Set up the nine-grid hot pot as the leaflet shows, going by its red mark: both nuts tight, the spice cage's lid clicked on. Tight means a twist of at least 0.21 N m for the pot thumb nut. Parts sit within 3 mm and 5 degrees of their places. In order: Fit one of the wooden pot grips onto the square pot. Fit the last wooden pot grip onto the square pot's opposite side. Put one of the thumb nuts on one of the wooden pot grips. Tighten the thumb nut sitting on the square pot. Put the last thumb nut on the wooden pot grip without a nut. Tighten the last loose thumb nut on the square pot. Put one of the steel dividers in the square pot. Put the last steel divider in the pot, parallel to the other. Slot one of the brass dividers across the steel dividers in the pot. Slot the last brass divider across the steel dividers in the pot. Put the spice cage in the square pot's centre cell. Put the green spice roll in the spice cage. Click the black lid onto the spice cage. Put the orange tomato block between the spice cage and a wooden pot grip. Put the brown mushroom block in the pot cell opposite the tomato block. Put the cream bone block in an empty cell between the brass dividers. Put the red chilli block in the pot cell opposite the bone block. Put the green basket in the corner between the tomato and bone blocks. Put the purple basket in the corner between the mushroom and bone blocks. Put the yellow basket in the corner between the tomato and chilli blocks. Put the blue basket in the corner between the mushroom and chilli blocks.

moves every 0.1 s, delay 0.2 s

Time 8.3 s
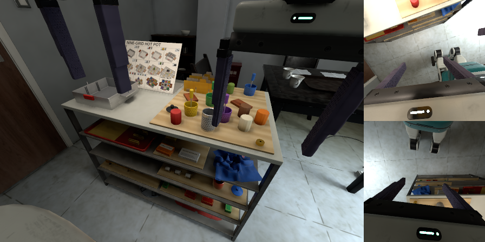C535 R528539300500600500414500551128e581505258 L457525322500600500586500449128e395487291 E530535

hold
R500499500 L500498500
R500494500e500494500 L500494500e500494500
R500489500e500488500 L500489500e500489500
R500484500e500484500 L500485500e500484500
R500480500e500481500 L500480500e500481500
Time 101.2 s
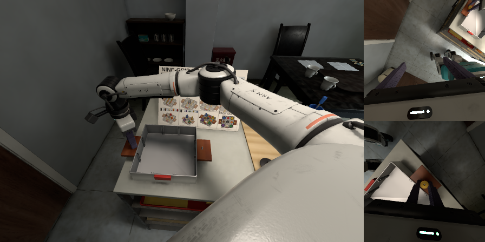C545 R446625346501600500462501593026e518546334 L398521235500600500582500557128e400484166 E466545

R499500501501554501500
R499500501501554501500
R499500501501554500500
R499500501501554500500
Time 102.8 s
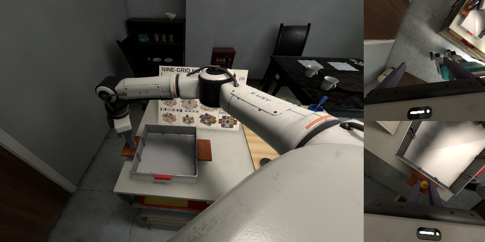C545 R445625346501600500521500402026e518548333 L398521235500600500582500557128e400484166 E466545

hold
R501500500
hold
R500500500500496500500
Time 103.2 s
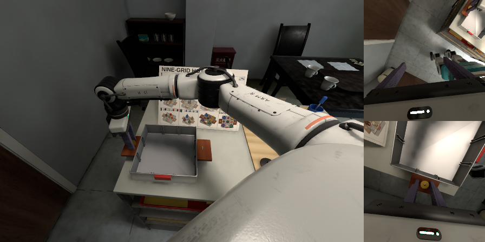C545 R445625346501600501512501401036e518548333 L398521235500600500582500557128e400484166 E466545

R500500500500477500500
R500500500500456500500
R500500500499448500500
R500500500499446500500
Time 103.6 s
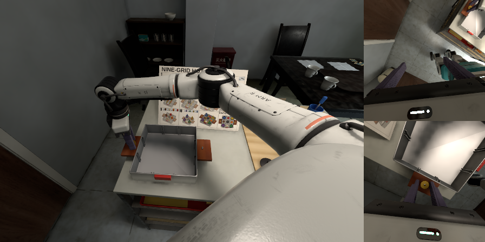C545 R445625346501600501546501411036e518548333 L398521235500600500582500557128e400484166 E466545

R500500500500446500500
R500500500500446500500
R500500500500446500500
R500500500500446500500
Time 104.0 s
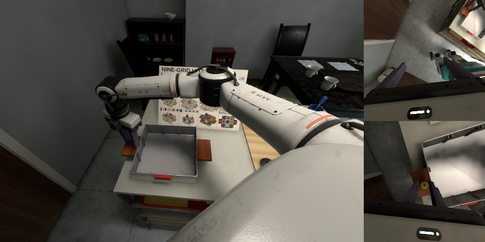C545 R445625346500600501597500474036e518547333 L398521235500600500582500557128e400484166 E466545

R500500500500446499500
R500500500500447499500
R499500500499447500500
R500500500499446500500
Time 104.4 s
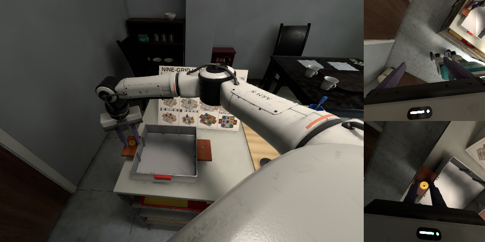C545 R445625346501600501584499554036e518547334 L398521235500600500582500557128e400484166 E466545

R500500500500446500500
R500500500500446500500
R500500500499446500500
R500500500499446500500
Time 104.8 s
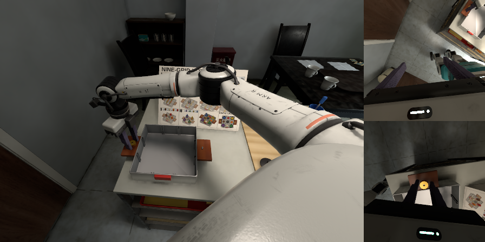C545 R445625346500600501516499599036e518546334 L398521235500600500582500557128e400484166 E466545

R500500500500446500500
R500500500500446500500
R500500500500447499500
R500500499500447499500
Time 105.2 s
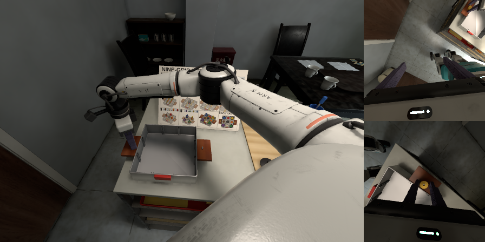C545 R445625346500600500438500578036e518546334 L398521235500600500582500557128e400484166 E466545

R500500499499446500500
R500500500499446500500
R500500501500446500500
R500500500500446500500
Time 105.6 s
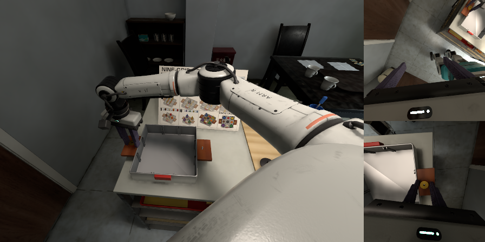C545 R445625346501600500400501507036e518546334 L398521235500600500582500557128e400484166 E466545

R500500500500446499500
R500500500500446499500
R500500500500447500500
R501500501500450500500
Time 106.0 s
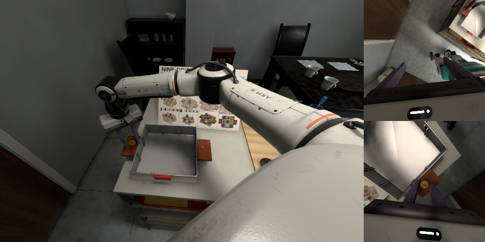C545 R445625346501600500428501431036e518545333 L398521235500600500582500557128e400484166 E466545

R501500501500469499500
hold
R499500499500499500500
R500500500500500500477
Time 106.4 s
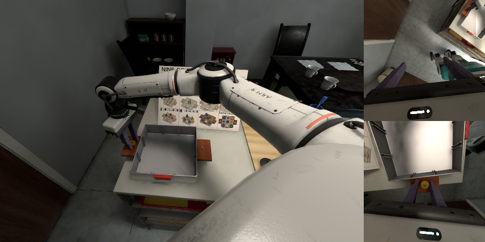C545 R445625346501600501468501405036e518545333 L398521235500600500582500557128e400484166 E466545

hold
hold
hold
hold
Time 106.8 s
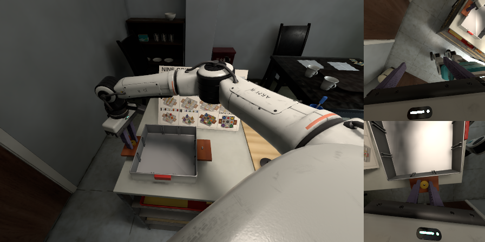C545 R445625346501600500468501405026e517545333 L398521235500600500582500557128e400484166 E466545

hold
R500500501500522500500
R500500501501543500500
R500500501501550500500
R500500501501551500500
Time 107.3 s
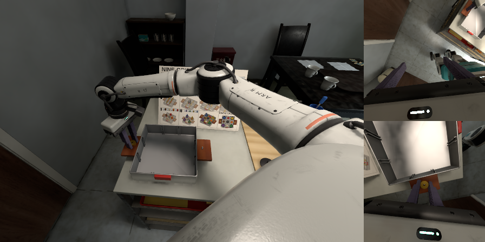C545 R445625346502600500440501420026e517545333 L398521235500600500582500557128e400484166 E466545

R500500501502550500500
R500500501502550500500
R500500500501550500500
R500500500501550500500
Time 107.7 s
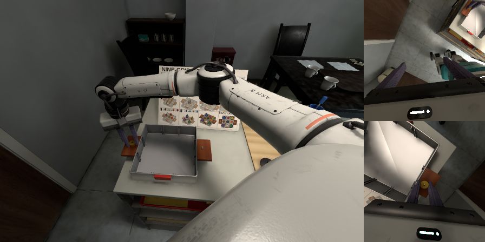C545 R445625346501600500401501486025e518546333 L398521235500600500582500557128e400484166 E466545

R499500500501550500500
R499500500501551500500
R499500500501551500500
R499500500501550500500e498497500
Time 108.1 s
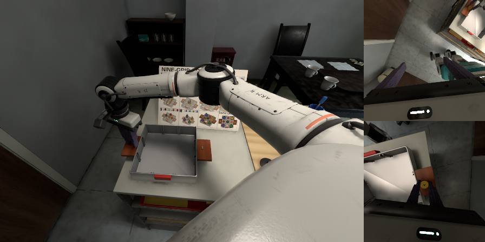C545 R445625346501600500420501560025e518546333 L398521235500600500582500557128e400484166 E466545

R498500501501550500500
R498500501501550500500
R498500501502550500500
R498500501502550500500
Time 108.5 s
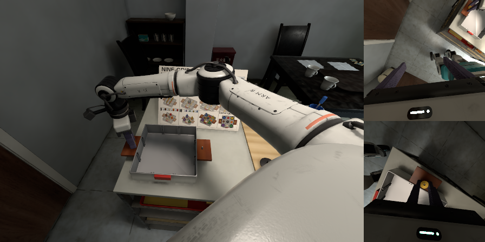C545 R445625346502600500484501599025e517546333 L398521235500600500582500557128e400484166 E466545

R498500502502550501500
R498500502502550501500
R498500502502546500500
R498500502502542500500
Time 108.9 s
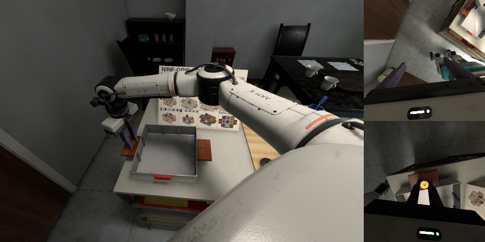C545 R445625346502600499558500582025e517547333 L398521235500600500582500557128e400484166 E466545

R499500503503540500500
R499500503503540500500
R499500503502541500500
R499500503502541500500
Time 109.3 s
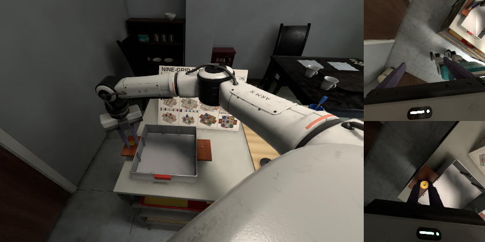C545 R445625346501600499595499532025e518547333 L398521235500600500582500557128e400484166 E466545

R499500502502542500500
R500500502501542500500
R500500502501542500500
R500500501501540500500
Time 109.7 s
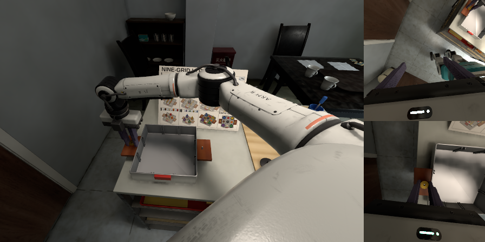C545 R445625346501600500596499473026e518547333 L398521235500600500582500557128e400484166 E466545

R499500499500526500500
hold
R498500500500502500500
hold
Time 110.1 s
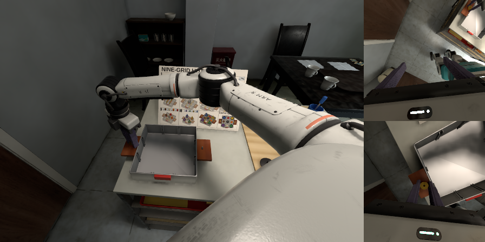C545 R446625346501600500579499439027e518548333 L398521235500600500582500557128e400484166 E466545

R498500500500502500500
R499500500500511500500
R499500499500520500500
R499500499500523500500
R499500500500522500500
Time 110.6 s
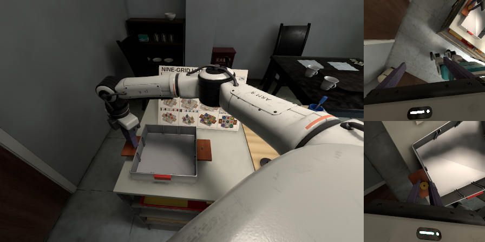C545 R446625346501600500571499430027e518548333 L398521235500600500582500557128e400484166 E466545

R500500500500513500500
hold
hold
R500500500500503500515
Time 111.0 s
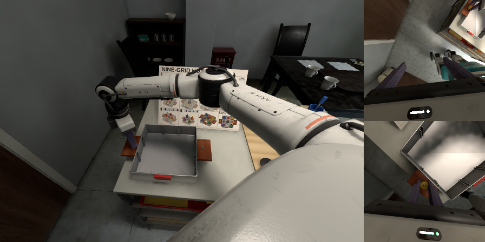C545 R446625346501600500554499416025e518548333 L398521235500600500582500557128e400484166 E466545

hold
hold
hold
hold
hold
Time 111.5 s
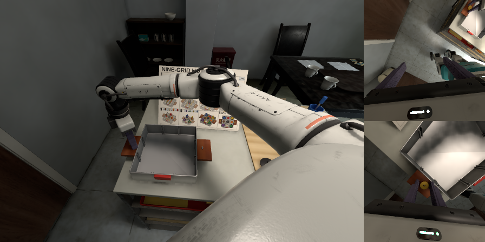C545 R446625346501600500552499415040e518548333 L398521235500600500582500557128e400484166 E466545

hold
hold
R500494500
R501486500500500500510
R506479499500498500500
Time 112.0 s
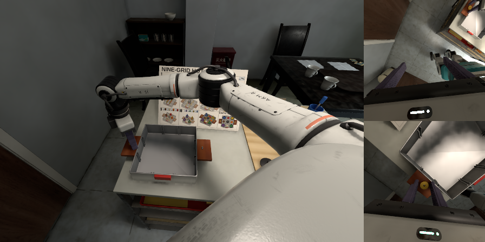C545 R446625346501600500552499414040e518548333 L398521235500600500582500557128e400484166 E466545

R513478498500495500500
R524485497500492500500
R532495496500489500500
R537501495500487500500
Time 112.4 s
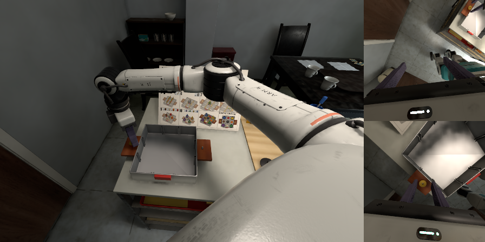C545 R450616345501600501556500417050e526544337 L398521235500600500582500557128e401484166 E466545

R539503495499486500500
R537504495499487500500
R534504495499488500500
R525503496499491500500
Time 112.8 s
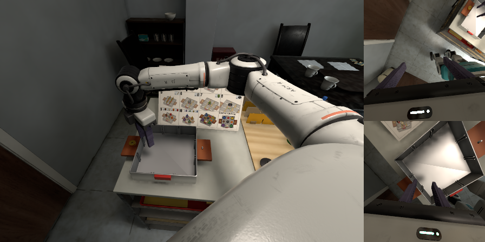C545 R466616343500600501571501430050e543544340 L398521235500600500582500557128e400484166 E466545

R515502498499495499500
R506501499500498499500
hold
hold
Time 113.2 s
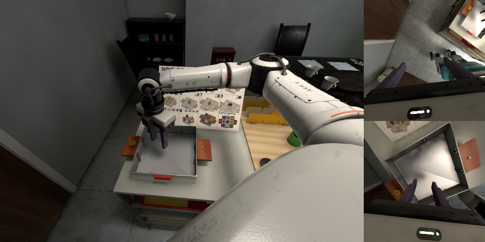C545 R476617342500600500579500439050e551544341 L398521235500600500582500557128e400484166 E466545

hold
R500500500 B500500495
B500500482
B500500469
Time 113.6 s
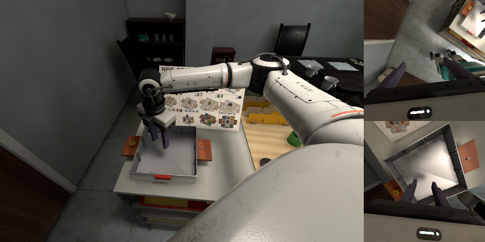C545 R476617342500600501579500439050e551544341 L398521235500600500582500557128e401484166 E466545

R502500501 B500500465
B500500474
L500500500
R498500499
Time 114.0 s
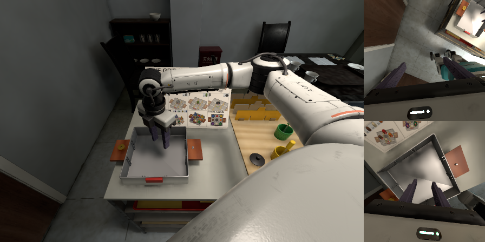C545 R476618342500600501579500439050e551544340 L398521235500600500582500557128e400484166 E466545

hold
hold
L500500500
hold
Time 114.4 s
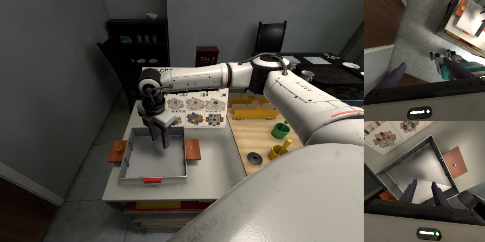C545 R476617342500600501579500439050e551544341 L398521235500600500582500557128e401484167 E466545

hold
hold
R508499500500499500500
R517497501
R530495502500498500500
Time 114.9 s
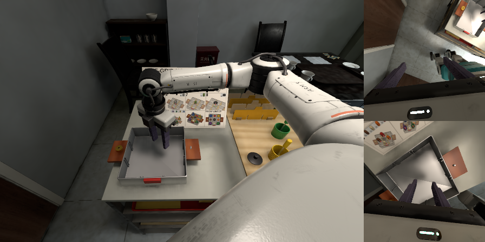C545 R477617342500600501579500439050e552544341 L398521235500600500582500557128e401484166 E466545

R541494502500496500500
R548493502500495500500
R550493502499495500500
R550493501499496499500
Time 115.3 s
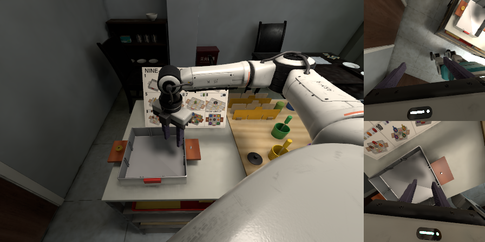C545 R494615343500600501582501443050e569542338 L398521235500600500582500557128e400484166 E466545

R550493500500496499500
R550493499500495499500
R550493499499495499500
R550493498499496499500
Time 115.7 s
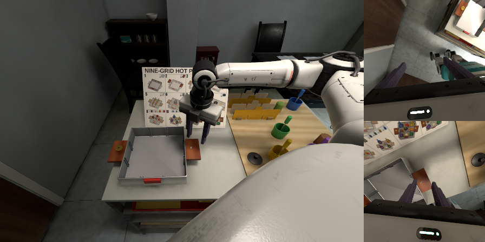C545 R517611343500600501586501449050e591540329 L398521235500600500582500557128e400484166 E466545

R550493498500496500500
R550492497500496500500
R549492496499496499500
R549493496499495499500
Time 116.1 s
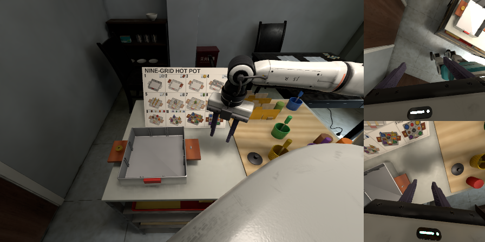C545 R539608342499600501589501455050e609536313 L398521235500600500582500557128e400484166 E466545

R549493495500495499500e527497458
R550493494500496499500e523500456
R550494494500496499500
R550496493500495499500
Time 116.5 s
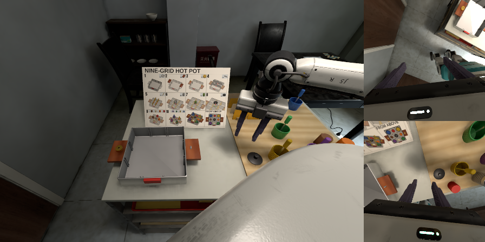C545 R561605340500600501592501462050e621535294 L398521235500600500582500557128e400484166 E466545

R551498492499495500500
R551498491499496500500
R551498491500496499500
R551499491500495499500e503500465
